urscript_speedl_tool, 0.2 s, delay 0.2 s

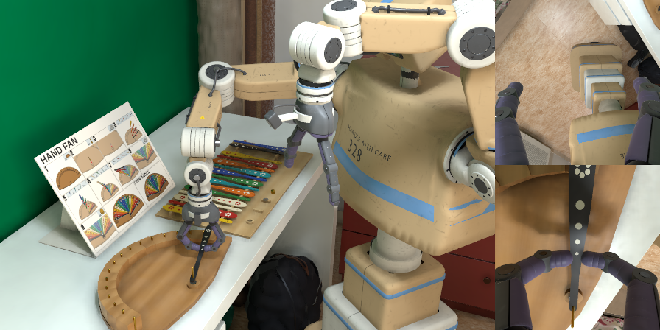R -118 912 1289, 0 100 0, 99 0 -13, 8, tips 0 -13 130, 0 11 131. L 108 510 938, 0 100 0, -44 0 90, 126, tips 0 75 146, 0 -74 147. Base. Camera 1678, 0 46 89, 100 0 0

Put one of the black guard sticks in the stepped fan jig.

speedl(in_tool([0.002, 0.003, 0.024, 0.00, 0.00, 0.00]), a=5) # right
rq_move(255) # right
set_thumb([0.000, 0.000, 0.000]) # right
set_index([0.000, 0.000, 0.000]) # right
speedl(in_tool([0.000, 0.000, 0.000, 0.00, 0.00, 0.00]), a=5) # left
rq_move(0) # left
set_thumb([0.000, 0.000, 0.000]) # left
set_index([0.000, 0.000, 0.000]) # left
set_base([0.000, 0.000, 0.00])
